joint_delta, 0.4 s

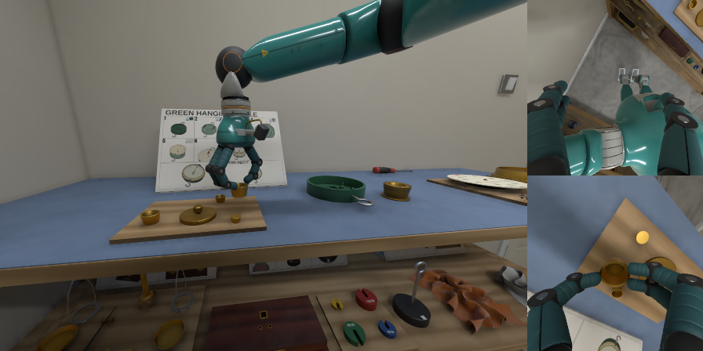R joints 112 77 -92 107 -81 76 132, 495 -259 63, 0 0 -100, -17 99 0, 32, tips 0 -27 129, 12 23 131, -12 23 131. L joints 153 84 -74 112 -40 114 -16, 302 217 398, 0 0 -100, 0 -100 0, 126, tips 0 75 145, 12 -74 147, -12 -74 147. Torso joints 413. Base. Head -40 13. Camera 172 -60 175, 75 -63 -23, -64 -77 0

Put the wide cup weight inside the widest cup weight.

R499626517553518529429485t500507497i500494498m500494498 B500500500 E501500
